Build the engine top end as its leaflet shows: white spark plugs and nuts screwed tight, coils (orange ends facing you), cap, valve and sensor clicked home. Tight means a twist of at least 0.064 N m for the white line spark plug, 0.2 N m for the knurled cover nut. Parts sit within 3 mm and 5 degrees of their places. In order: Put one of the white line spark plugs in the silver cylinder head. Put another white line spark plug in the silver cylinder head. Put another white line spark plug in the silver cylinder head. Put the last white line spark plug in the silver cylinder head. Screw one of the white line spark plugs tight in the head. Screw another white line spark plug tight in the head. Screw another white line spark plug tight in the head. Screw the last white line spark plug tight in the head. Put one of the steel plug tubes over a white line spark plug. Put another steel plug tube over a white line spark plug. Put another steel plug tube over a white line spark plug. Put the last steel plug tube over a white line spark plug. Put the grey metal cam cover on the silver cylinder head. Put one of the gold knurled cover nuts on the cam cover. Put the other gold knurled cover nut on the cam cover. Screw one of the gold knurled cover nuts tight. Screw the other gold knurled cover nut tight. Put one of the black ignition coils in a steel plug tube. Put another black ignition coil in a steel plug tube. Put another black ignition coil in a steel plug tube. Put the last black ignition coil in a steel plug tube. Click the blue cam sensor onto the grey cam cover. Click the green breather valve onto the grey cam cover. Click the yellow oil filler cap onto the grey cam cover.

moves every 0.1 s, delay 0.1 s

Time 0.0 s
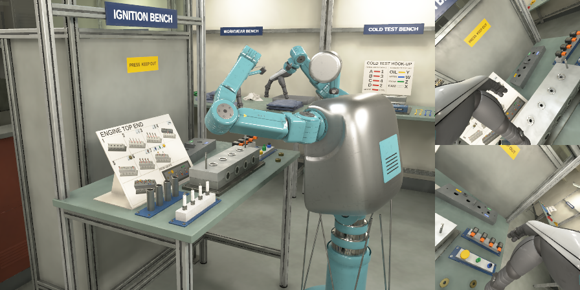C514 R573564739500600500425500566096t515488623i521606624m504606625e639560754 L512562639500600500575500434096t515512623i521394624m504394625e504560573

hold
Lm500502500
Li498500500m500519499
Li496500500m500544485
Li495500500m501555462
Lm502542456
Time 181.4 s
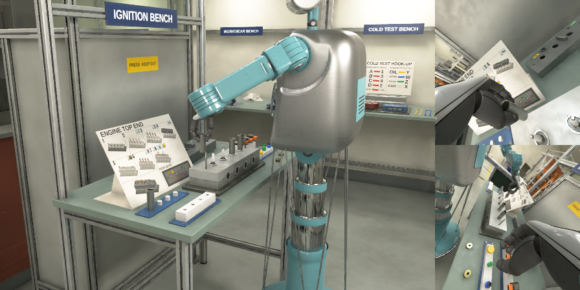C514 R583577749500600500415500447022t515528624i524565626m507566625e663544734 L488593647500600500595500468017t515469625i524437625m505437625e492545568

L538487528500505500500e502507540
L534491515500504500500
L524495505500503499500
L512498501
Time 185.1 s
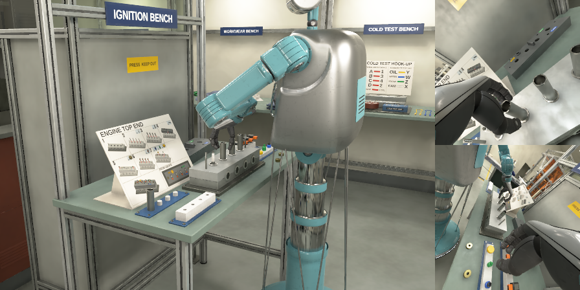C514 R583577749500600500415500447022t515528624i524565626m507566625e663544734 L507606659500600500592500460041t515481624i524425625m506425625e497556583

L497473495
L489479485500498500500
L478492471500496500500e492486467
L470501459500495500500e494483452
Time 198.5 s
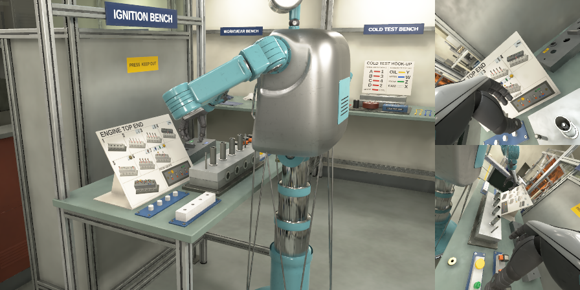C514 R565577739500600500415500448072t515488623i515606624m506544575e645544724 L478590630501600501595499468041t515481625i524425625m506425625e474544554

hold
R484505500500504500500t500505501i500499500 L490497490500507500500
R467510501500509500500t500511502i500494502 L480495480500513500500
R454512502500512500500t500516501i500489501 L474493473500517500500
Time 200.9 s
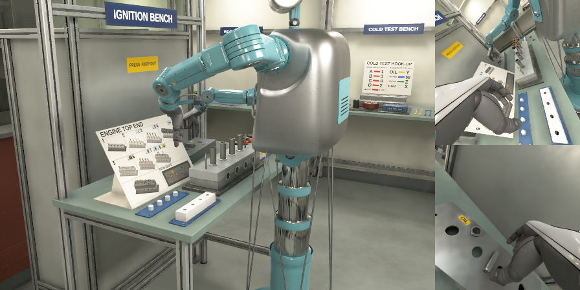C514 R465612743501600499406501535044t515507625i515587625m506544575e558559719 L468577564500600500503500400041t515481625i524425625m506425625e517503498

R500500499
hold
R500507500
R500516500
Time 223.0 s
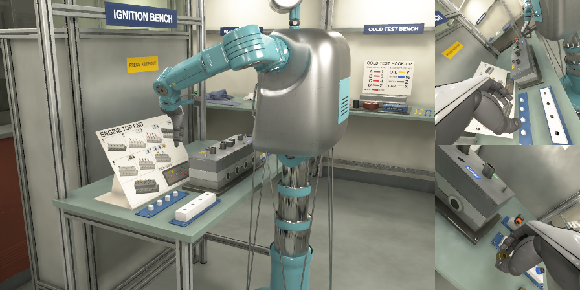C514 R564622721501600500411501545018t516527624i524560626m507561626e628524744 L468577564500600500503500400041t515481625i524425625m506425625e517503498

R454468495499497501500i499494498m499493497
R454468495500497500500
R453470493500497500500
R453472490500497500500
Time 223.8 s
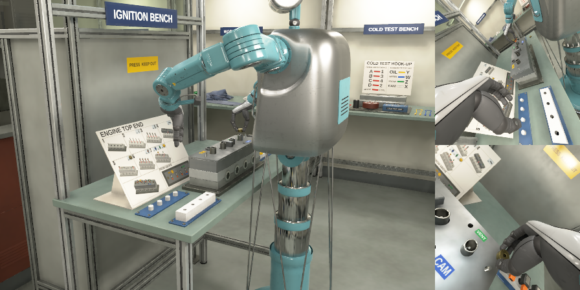C514 R525598712501600500407500537018t516527624i524559625m506561626e608534747 L468577564500600500503500400041t515481625i524425625m506425625e517503498

R459494464500497501500
R461497461500497500500e445522484
R462499459500497500500e445518480
R463499458500497501500e448516475
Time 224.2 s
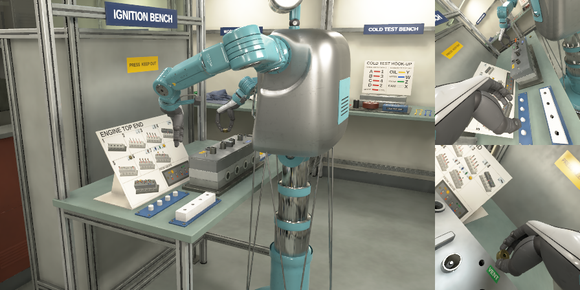C514 R507596696501600500406501533018t516527624i524559625m506561626e585545743 L468577564500600500503500400041t515481625i524425625m506425625e517504498

R463500458500497501500e452514471
R463500459500497500500e454511468
R463500459500497500500e457507466
R463499458500497501500e460504465
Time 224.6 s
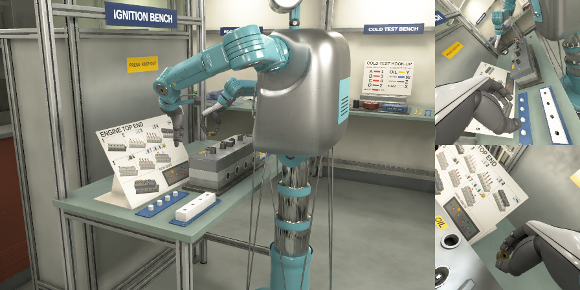C514 R491596679501600500404501529018t516527624i524559625m506561626e563551731 L468577564500600500503500400041t515481625i524425625m506425625e517504498

R463499458500497501500e462502463
R464500458500497501500e465500461
R468500456500496501500e469499459
R476499452500496501500e474498459
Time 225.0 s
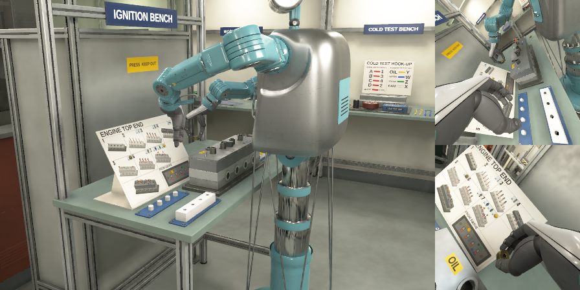C514 R475596661501600500403500525018t516527624i524559625m506561626e546551715 L468577564500600500503500400041t515481625i524425625m506425625e517504498

R492499450500496501500e481500463
R508498450499496501500e485497471
R526498456499496500500t500511497m500494498e491497482
R537498463500496500500e497502487
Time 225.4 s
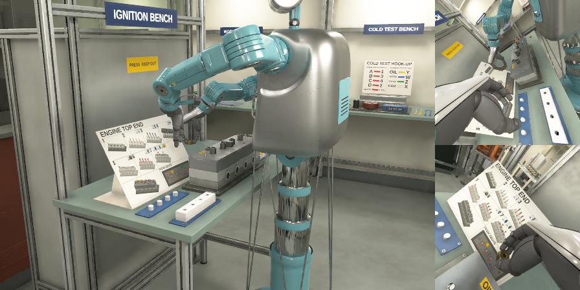C514 R474595639500600500402500519018t516527624i524559625m506561626e537551699 L468577564500600500503500400041t515481625i524425625m506425625e517504498

R539499471500497500500e503510489
R533499478500498500500e506513489
R519499488
hold
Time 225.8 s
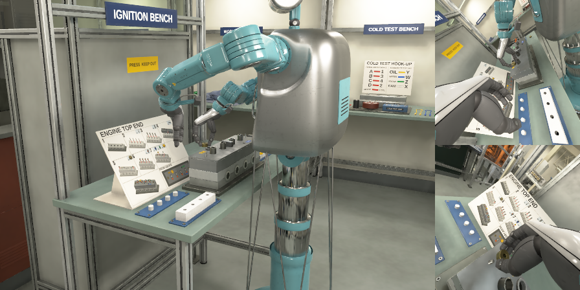C514 R489595628500600500401500515018t516527624i524559625m506561626e537554694 L468577564500600500503500400041t515481625i524425625m506425625e517504498

R501500500
hold
R500501500
R498506500499500500500
R498512500498500500500
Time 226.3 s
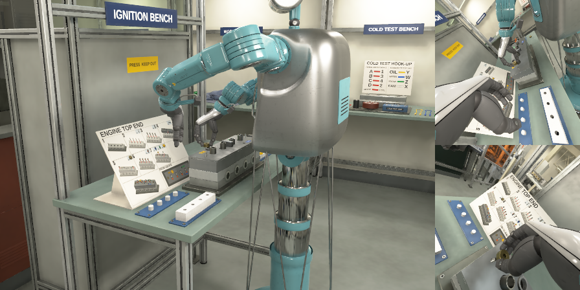C514 R489595628500600500401500515018t516527624i524559625m506561626e538554693 L468577564500600500503500400041t515481625i524425625m506425625e517503498

R498513500
R499511500
R499507499
hold
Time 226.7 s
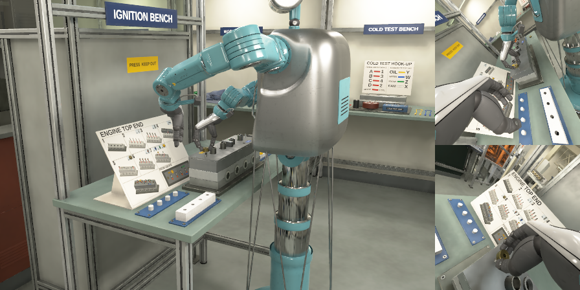C514 R489600627500600499401500515018t516527624i524559625m506561626e539556693 L468577565500600500503500400041t515481625i524425625m506425625e517503498

R500501499
R501501500
hold
R500501501
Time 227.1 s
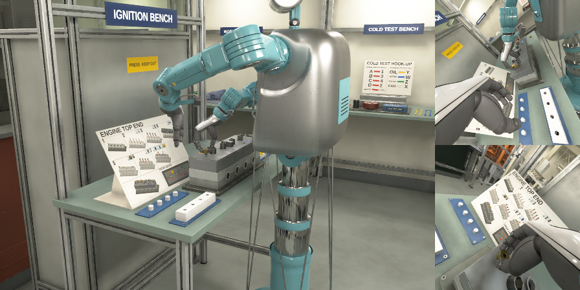C514 R489601627500600498401500515018t515527624i524559625m506561626e540557693 L468577564500600500503500400041t515481625i524425625m506425625e517503498

hold
R499501501
R499501500
R500501500
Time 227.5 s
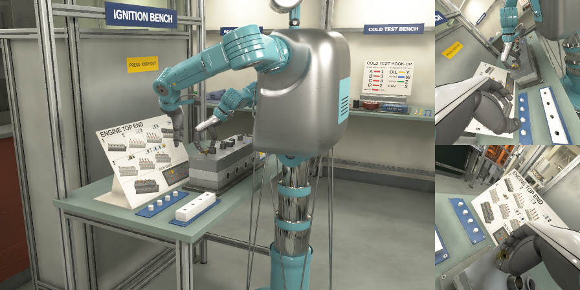C514 R489601627500600498401500515018t515527624i524559625m506561626e540557693 L468577564500600500503500400041t515481625i524425625m506425625e517503498

Rt500512497i500496499
hold
hold
R500505500
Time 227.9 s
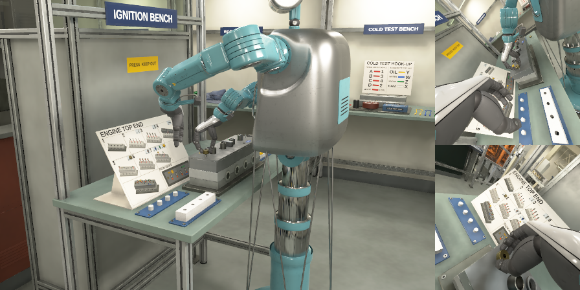C514 R489601627500600498401500515018t515527624i524559625m506561626e540557693 L468577564500600500503500400041t515481625i524425625m506425625e517503498

R500509500
R500507501
R499502501
hold
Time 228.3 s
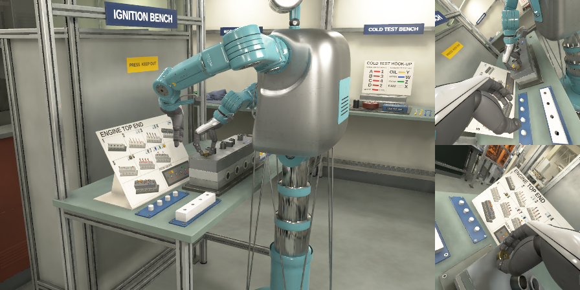C514 R489604627500600498401500515018t515527624i524559625m506561626e541558693 L468577564500600500503500400041t515481625i524425625m506425625e517503498

hold
R498490501t500506499i499498499m500497499
R494480502t500501500i500501500m500500501
R481477507500501500500t500499500m500501500e489486503
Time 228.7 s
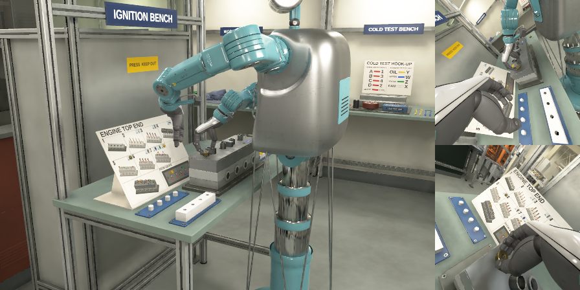C514 R488601627500600498401500515017t516527624i524558625m506560625e540558693 L468577564500600500503500400041t515481625i524425625m506425625e517504498

R469485512500502500500t500494500i500508500m500507500e488484502
R457493517500502500500t500490500i500513500m500512499
R453499522500502500500t500488500i500516500m500514499
R462502532500503500500t500492500m500510500e492482511
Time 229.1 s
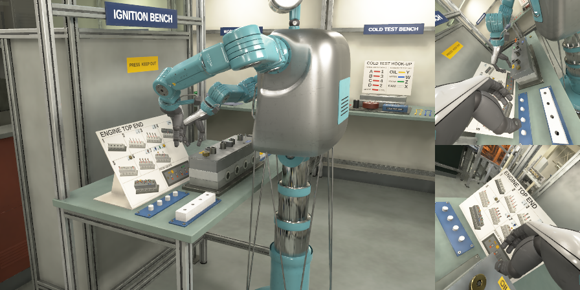C514 R474596633500600499402501517032t515522624i524568625m506569625e536552694 L468577564500600500503500400041t515481625i524425625m506425625e517504498

R476503541500504501500t500498500e498485523
R499503547500504501500e512499534
R520503547500503500500t500501500
R530503546500503500500
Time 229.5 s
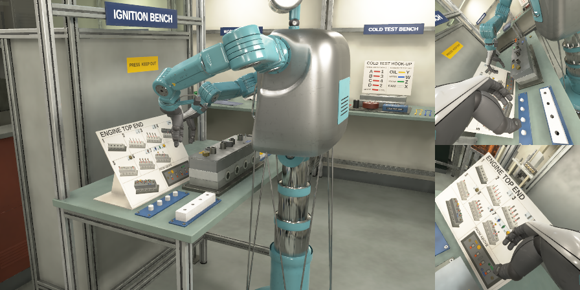C514 R468597651500600499403500522044t515517624i524576625m506576625e536547702 L468577564500600500503500400041t515481625i524425625m506425625e517504498

R533503545500503500500
R534504544500503500500e533500541
R534503544500503499500
R534503544
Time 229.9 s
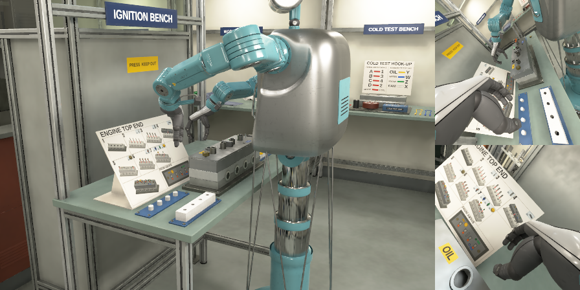C514 R482598670499600499404499527044t515517624i524576625m506576625e550549721 L468577564500600501503501400041t515481625i524425625m506425625e517504498

R534503543501502499500
R533503543501503500500e541491531
R533503544500503500500e543487529
R534503544500503499500e546485527
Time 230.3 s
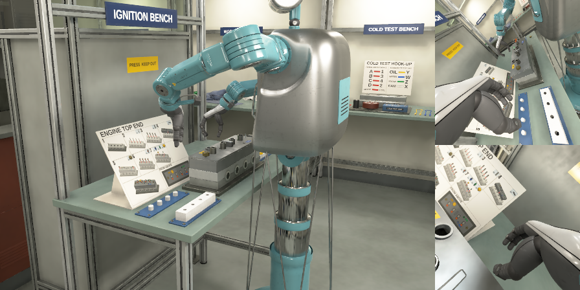C514 R496599689499600499405499530044t515517624i524576625m506576625e567547735 L468577564500600501503501400041t515481625i524425625m506425625e517503498

R534503544500503499500
R533503544500503499500
R533503544500503499500
R534503543500503500500
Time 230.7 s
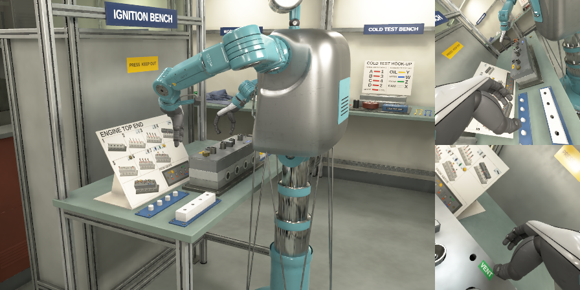C514 R511601708500600499406500534044t515517624i524576625m506576625e588540745 L468577564500600501503501400041t515481625i524425625m506425625e517504498

R535504542
R538506539501502500500
R540508537501503499500
R543510533500503499500
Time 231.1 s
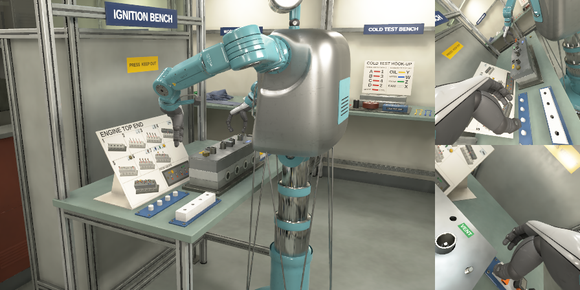C514 R527603725500600500407500537044t515517624i524576625m506576625e609530748 L468577565500600501503501400041t515481625i524425625m506425625e517504498

R545512530500503500500
R547514525500503500500
R548515521500503500500
R549516518500503500500
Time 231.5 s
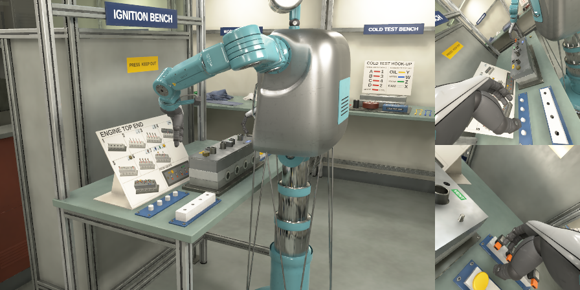C514 R546608737500600500409500541044t515517624i524576625m506576625e625520746 L468577564500600501503501400041t515481625i524425625m506425625e517504498

R550517518500503500500
R550518517500503499500
R549518516500503499500
R547520515500503500500
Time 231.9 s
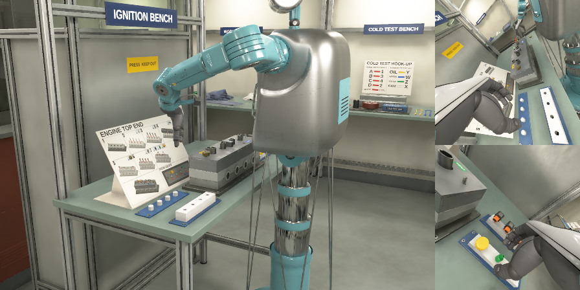C514 R568615744500600500411500545044t515517624i524576625m506576625e633511743 L468577564500600500503500400041t515481625i524425625m506425625e517504498

R542522514500502500500
R528523509
R513523504
R504515502
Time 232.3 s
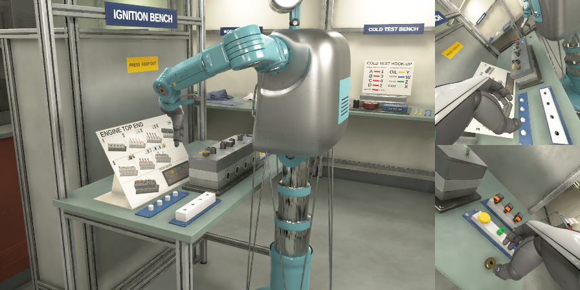C514 R583625749500600500412500547044t515517624i524576625m506576625e635511742 L468577564500600500503500400041t515481625i524425625m506425625e517504498

hold
hold
hold
R499509500
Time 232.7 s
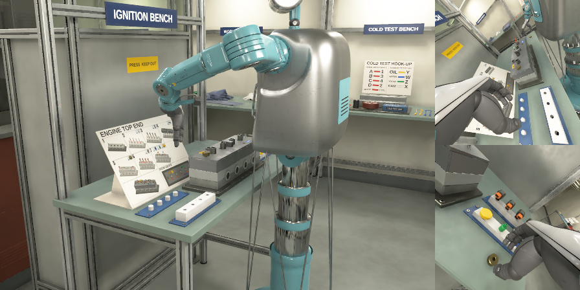C514 R583627749500600500412500547044t515517624i524576625m506576625e633513743 L468577564500600500503500400041t515481625i524425625m506425625e517504498

R499518499
R500520499
R501517500
R501515500
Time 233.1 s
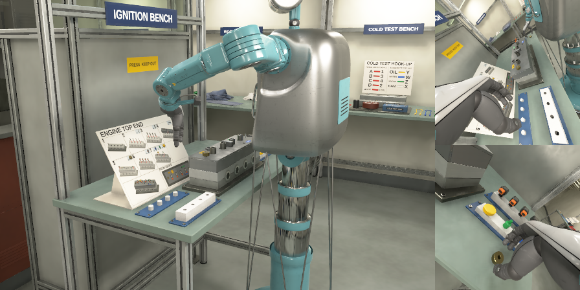C514 R583634749500600500412500547044t515517624i524576625m506576625e630518744 L468577565500600500503500400041t515481625i524425625m506425625e517504498

R500514500
R499508500
hold
R500500500
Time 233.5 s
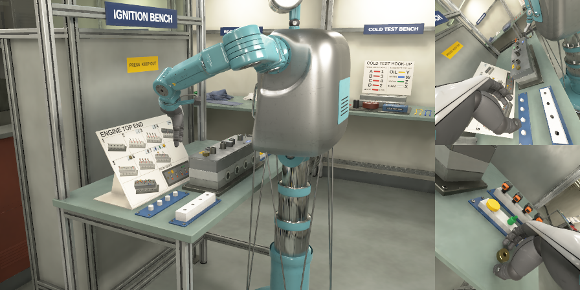C514 R583639749500600500412500547044t515517624i524576625m506576625e628523744 L468577565500600500503500400041t515481625i524425625m506425625e517504498

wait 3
Rt500505500i500495500m500495500
hold
Ri500495500m500495500
Rt500504500i500495500m500495500
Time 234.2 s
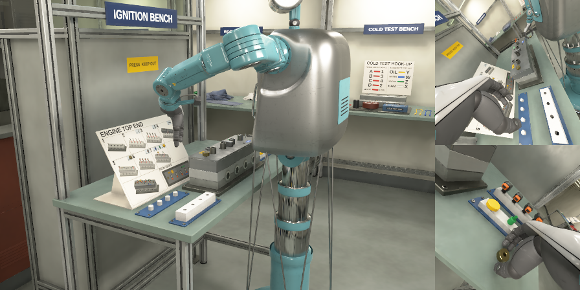C514 R583639749500600500412500547036t515521624i524572625m506572625e628523744 L468577564500600500503500400041t515481625i524425625m506425625e517504498

Ri500495500m500495500
Rt500504500i500495500m500495500
Rt500504500i500495500m500495500
Rt500504500i500495500m500495500
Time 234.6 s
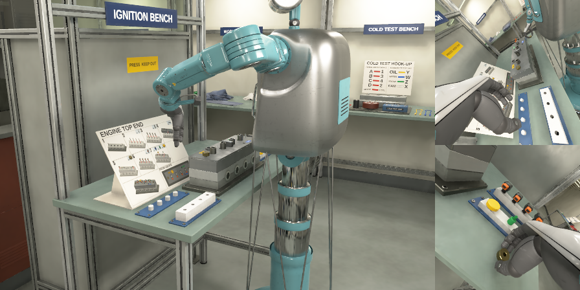C514 R583639749500600500412500547027t516525624i524566625m506566625e628523744 L468577564500600500503500400041t515481625i524425625m506425625e517504498

Rt500504500i500495500m500495500
Rt499501500i500495500m500499500
Rt499499500i500495500
Rt500503500i499499500m500498499
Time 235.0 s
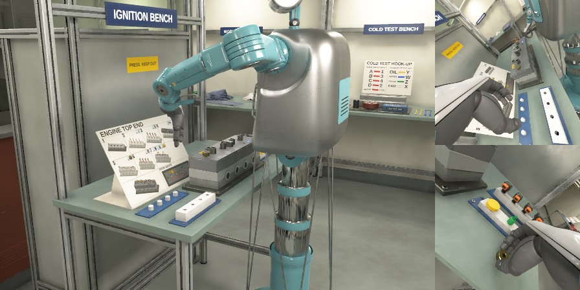C514 R583639749500600500412500547021t515526625i524561626m506563626e628523744 L468577564500600500503500400041t515481625i524425625m506425625e517504498

Rt501508498i499499499m500495498
Rm500496499
hold
Ri500497499
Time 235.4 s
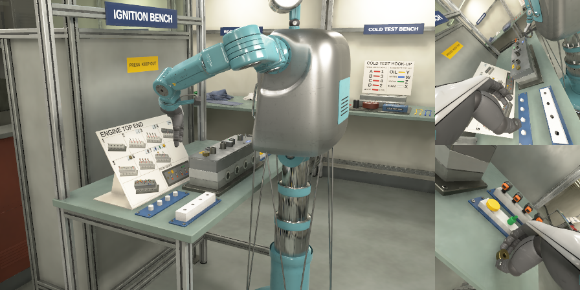C514 R583639749500600500412500547020t516528624i524562625m506563626e628523744 L468577564500600500503500400041t515481625i524425625m506425625e517504498

Rt500507498m500495498
hold
Ri499497499e504501498
Rt500507499
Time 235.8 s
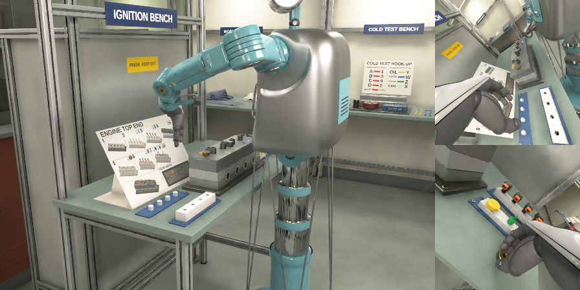C514 R583639749500600500412500547019t516528624i524561625m506562626e628523744 L468577564500600500503500400041t515481625i524425625m506425625e517504498

hold
Re505502497
hold
hold
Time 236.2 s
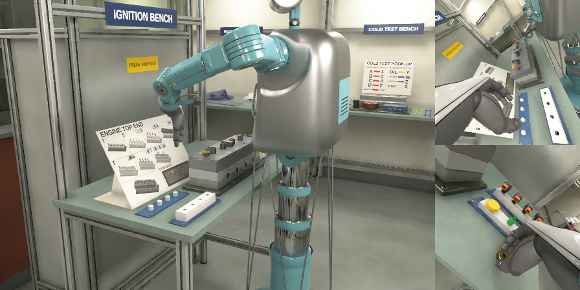C514 R583639749500600500412500547019t516528624i524561625m506562625e630523743 L468577565500600500503500400041t515481625i524425625m506425625e517504498

R500500500e505503497
Re507503496
R501500500500501500500
R500500500e505502497
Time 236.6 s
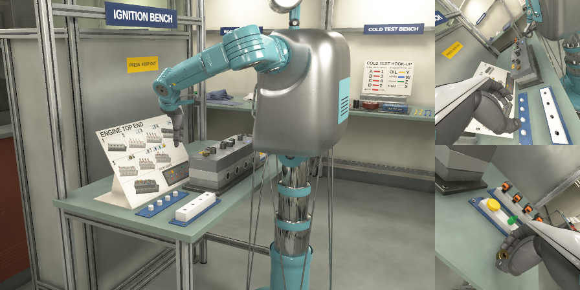C514 R583639749501600500412501547019t516528624i524561625m506562625e632524742 L468577564500600500503500400041t515481625i524425625m506425625e517504498

Re508503495
hold
Re509503494
Re511505492
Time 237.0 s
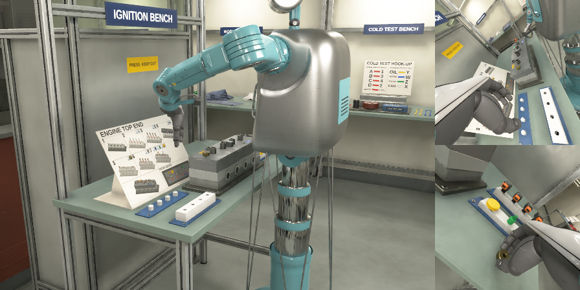C514 R583639749500600500412500548019t516528624i524561625m506562625e634525741 L468577564500600500503500400041t515481625i524425625m506425625e517504498

Re512505491
Re511507491
Re513508489
Re513508488
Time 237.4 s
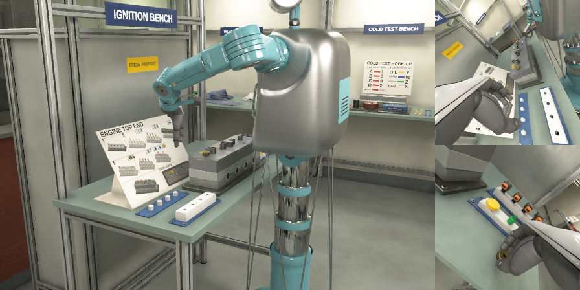C514 R583639749500600500412500548019t516528624i524561625m506562625e639527737 L468577564500600500503500400041t515481625i524425625m506425625e517504498

Re513509487
Re511509488
Re510508489
hold
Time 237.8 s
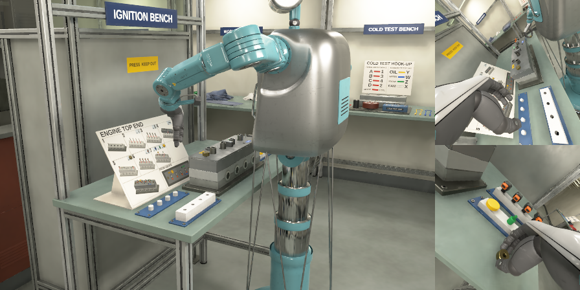C514 R583639749500600500412500548019t516528624i524561625m506562625e644530732 L468577564500600500503500400041t515481625i524425625m506425625e517504498

hold
hold
R500491500
R500483500
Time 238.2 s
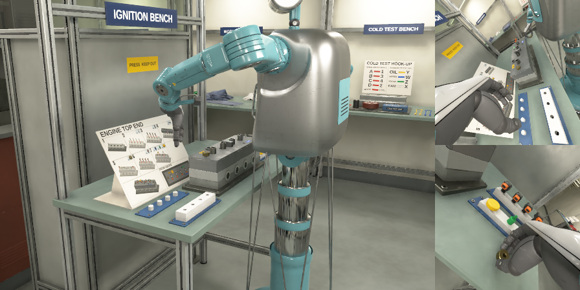C514 R583638749500600500412500548019t516528624i524561625m506562625e645532730 L468577564500600500503500400041t515481625i524425625m506425625e517504498

R499482499500499500500
R498484498t499508498e507491496
R497486498500497500500t499510497m500495498e514500487
R496490497500493500500t500511497i500496499m500494498e511502489
